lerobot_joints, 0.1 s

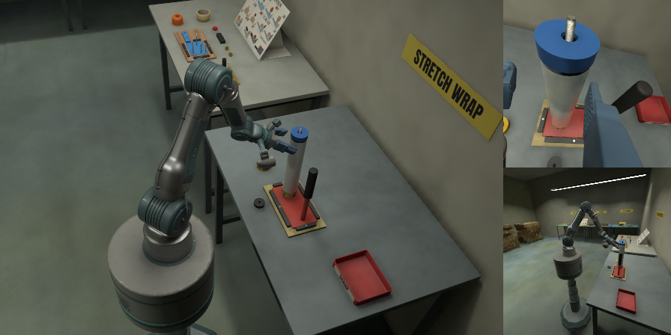R joints -21 29 125 -114 41 -29, 622 67 337, 75 -36 -56, -43 -90 -1, 85. Torso joints 478. Base. Camera -344 -797 1551, 46 52 -72, 79 -61 6
{"j1.pos": -21.0, "j2.pos": 28.6, "j3.pos": 124.9, "j4.pos": -114.1, "j5.pos": 41.2, "j6.pos": -28.5, "grip.pos": 94, "t1.pos": 478.4, "forward.pos": 0.0, "left.pos": 0.0, "turn_left.pos": 0.0}

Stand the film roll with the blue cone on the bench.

{"j1.pos": -18.5, "j2.pos": 31.5, "j3.pos": 121.3, "j4.pos": -116.7, "j5.pos": 39.8, "j6.pos": -28.7, "grip.pos": 94, "t1.pos": 478.4, "forward.pos": 0.1, "left.pos": 0.0, "turn_left.pos": 0.0}
